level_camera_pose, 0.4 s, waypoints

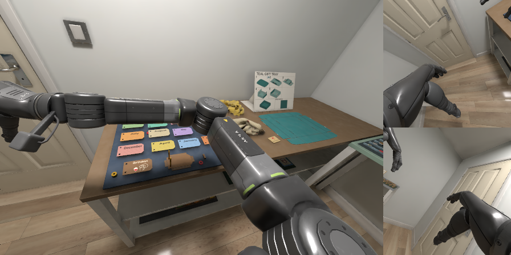R -426 197 214, -80 60 -5, -60 -80 -3, 96, tips 15 -12 123, 23 106 124, 6 106 125, -10 40 66, -22 39 60. L -553 182 -104, 0 100 0, 61 0 -80, 96, tips 15 12 123, 21 -106 124, 4 -106 125, -13 -107 122, -28 -104 102. Base. Head -38 30. Camera 470, 7 61 79, 99 -11 0
R394549303420560495440420497096t500500500i500500500m500500500r500500500l500500500 L362545224500600500561500420096t500500500i500500500m500500500r500500500l500500500 B500500500 E500500

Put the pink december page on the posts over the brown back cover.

R401562328440579511432442545096l501500499
